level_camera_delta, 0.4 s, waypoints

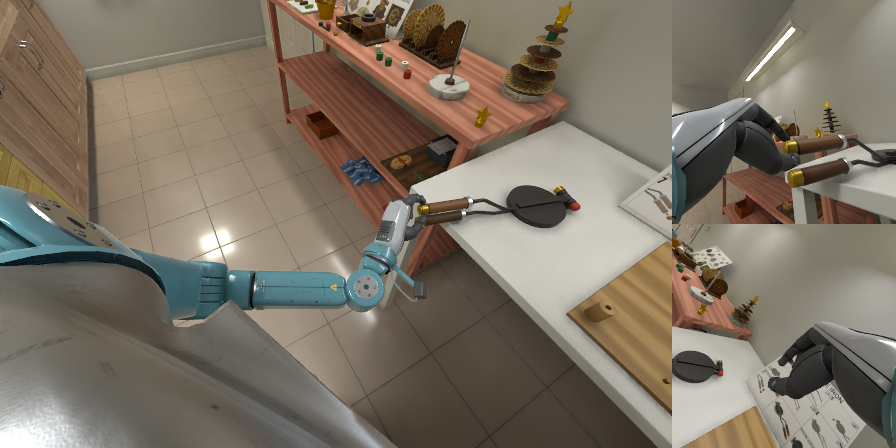R 524 231 205, 21 87 45, 37 -50 78, 12, tips 15 28 124, 15 67 126, 6 44 74. L 182 454 385, 70 38 60, 14 76 -63, 12, tips 15 -28 124, 16 -65 125, 6 -45 63. Base. Head 38 52. Camera 521, 0 79 61, 100 0 0

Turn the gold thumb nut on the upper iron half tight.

R499499500500500500501t499499500i501500500m500500500 L500500502405500479506t500504500i500494500m500502509 B500499500 E504498
